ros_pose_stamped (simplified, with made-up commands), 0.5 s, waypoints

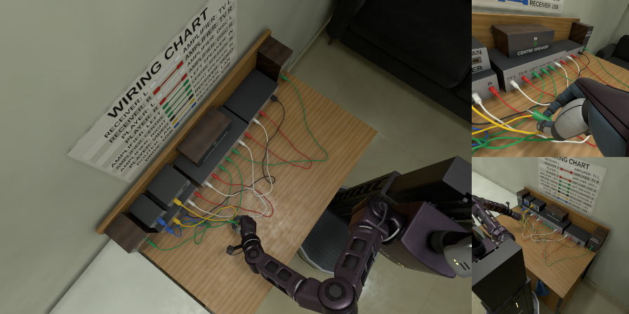R 351 -490 132, 20 -45 -87, -92 -39 0, 1, tips 15 30 105, 14 49 106, 6 37 54, -8 35 48, -18 34 44. Base. Camera 368 -467 1240, -19 -15 -97, -61 79 0
pose: {position: {x: 0.3513, y: -0.4904, z: 0.1318}, orientation: {x: 0.806, y: -0.533, z: 0.214, w: 0.141}}
gripper: {position: 0.0010}
thumb: {thumb_x: 0.0149, thumb_y: 0.0296, thumb_z: 0.1046}
index: {index_x: 0.0138, index_y: 0.0494, index_z: 0.1065}
middle: {middle_x: 0.0057, middle_y: 0.0369, middle_z: 0.0545}
ring: {ring_x: -0.0081, ring_y: 0.0354, ring_z: 0.0484}
little: {little_x: -0.0182, little_y: 0.0343, little_z: 0.0437}
base: {forward: 0.0000, left: 0.0000, turn_left: 0.000}

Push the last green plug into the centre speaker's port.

pose: {position: {x: 0.3244, y: -0.5020, z: 0.1357}, orientation: {x: 0.695, y: -0.671, z: 0.184, w: 0.181}}
gripper: {position: 0.0000}
thumb: {thumb_x: 0.0151, thumb_y: 0.0386, thumb_z: 0.1016}
index: {index_x: 0.0151, index_y: 0.0390, index_z: 0.1033}
middle: {middle_x: 0.0056, middle_y: 0.0369, middle_z: 0.0551}
ring: {ring_x: -0.0082, ring_y: 0.0347, ring_z: 0.0482}
little: {little_x: -0.0179, little_y: 0.0338, little_z: 0.0441}
base: {forward: 0.0003, left: 0.0000, turn_left: 0.000}
